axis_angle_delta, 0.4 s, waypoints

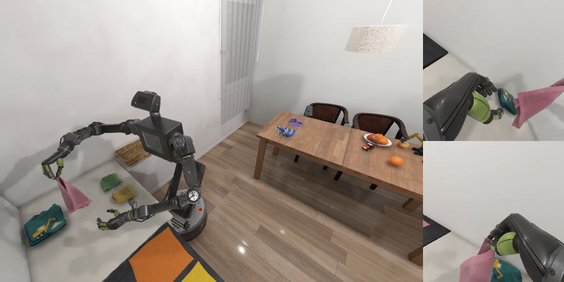R 566 -227 1161, 42 37 -83, 90 -2 44, 0, tips 16 41 124, 21 53 126, 3 49 126, -12 47 121, -28 49 109. L 536 5 937, 11 -99 -8, -99 -11 0, 41, tips 15 -18 125, 21 -75 125, 4 -75 125, -13 -76 122, -27 -78 110. Base. Camera 636 794 1774, -69 -43 -58, -50 86 -4

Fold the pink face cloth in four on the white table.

right position: -1.2 0.4 0.1; rotation: 0.07 -0.03 1.00 5.5; thumb: 0.1 2.2 -0.9; index: -0.1 -1.5 -0.6; middle: 0.1 -0.7 -0.4; ring: 0.0 0.0 0.0; little: 0.0 0.1 0.0
left position: 0.1 -2.2 0.8; rotation: -0.02 0.01 -1.00 6.3; gripper: 4.0; thumb: 0.0 -0.1 0.0; index: 0.0 0.1 0.0; middle: 0.0 0.0 0.0; ring: 0.0 0.0 0.0; little: 0.0 0.0 0.0
base: 0.0 0.0 0.0
